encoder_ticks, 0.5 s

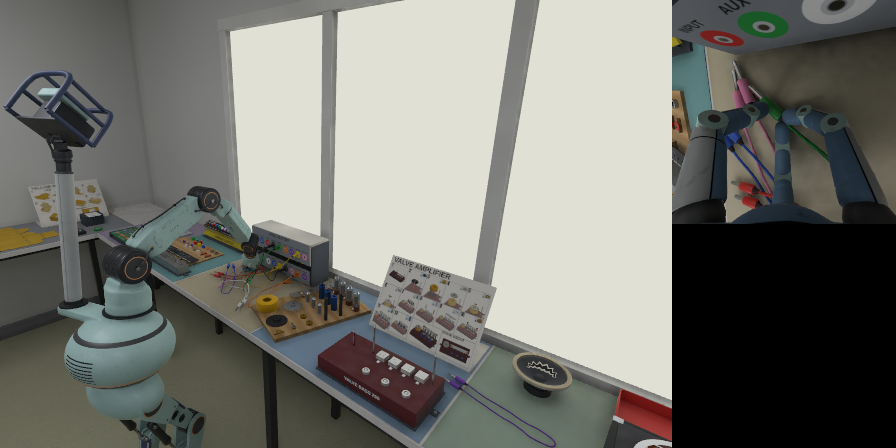R joints 13 51 86 -109 -29 -111, 649 -46 11, 47 34 -82, -66 -48 -58, 14, tips 0 -28 146, 9 2 142, -8 2 142. Torso joints 284. Base. Camera -872 -1080 857, 89 33 -31, 35 -94 2
2197,2628,3030,807,1719,790,14,0,-28,146,9,2,142,-8,2,142,284,0,0,2048

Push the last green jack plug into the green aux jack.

2197,2629,3030,808,1719,789,0,0,-24,146,-6,1,134,6,0,134,284,0,0,2048
